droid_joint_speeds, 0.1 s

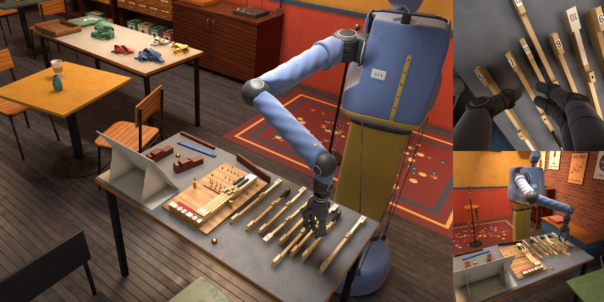R joints 80 29 -103 95 -73 -10 -71, 733 -112 96, -2 0 -100, -69 -73 2, 22, tips 0 -23 177, 15 21 178, -15 22 178. Torso joints 861. Base. Camera 1999 87 1293, -75 -37 -55, -45 89 2

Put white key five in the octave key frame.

[0.03, -0.41, -0.10, -0.24, 0.08, 0.04, -1.04, 0.86, 0.000, 0.000, 0.000, 0.000, 0.000, 0.000, 0.000, 0.000, 0.000, 0.004, 0.000, 0.000, 0.00]
